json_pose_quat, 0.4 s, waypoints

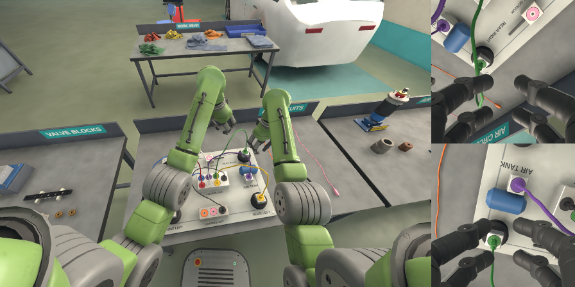R 543 -175 258, 2 1 -100, -46 89 0, 19, tips 19 -18 147, 18 17 147, -18 17 147, -18 -17 146. L 585 -14 343, 24 -19 -95, 60 80 0, 19, tips 18 18 147, 18 -17 146, -18 -18 147, -18 18 147. Base. Camera 109 4 819, 63 2 -78, 3 -100 0
{"right": {"position": [0.543, -0.175, 0.258], "rotation": [0.011, -0.236, 0.972, 0.005], "gripper": 0.019, "thumb": [0.019, -0.018, 0.147], "index": [0.018, 0.017, 0.147], "middle": [-0.018, 0.017, 0.147], "ring": [-0.018, -0.017, 0.146]}, "left": {"position": [0.585, -0.014, 0.343], "rotation": [0.147, 0.313, 0.937, -0.050], "gripper": 0.019, "thumb": [0.018, 0.018, 0.147], "index": [0.018, -0.017, 0.146], "middle": [-0.018, -0.018, 0.147], "ring": [-0.018, 0.018, 0.147]}, "base": [0.000, 0.000, 0.000]}

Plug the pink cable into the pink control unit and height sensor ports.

{"right": {"rotation": [0.012, -0.239, 0.971, 0.006], "index": [0.018, 0.018, 0.147], "ring": [-0.018, -0.018, 0.146]}, "left": {"rotation": [0.145, 0.314, 0.937, -0.048], "thumb": [0.018, 0.018, 0.146], "middle": [-0.018, -0.019, 0.147]}, "base": [0.022, -0.039, -0.001]}
